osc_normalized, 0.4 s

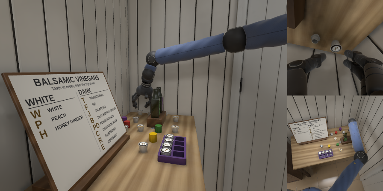R 1151 -339 903, 49 -22 -84, 58 80 13, 49, tips 0 -37 177, 15 35 179, -15 35 178. Base. Camera 335 425 1145, 71 -69 -15, -70 -72 0

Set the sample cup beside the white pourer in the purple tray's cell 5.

[0.012, 0.001, -0.049, 0.000, 0.000, 0.000, 0.35, 0.000, 0.000, 0.000, 0.000, 0.000, 0.000, 0.000, 0.000, 0.000, 0.000, 0.000, 0.000]
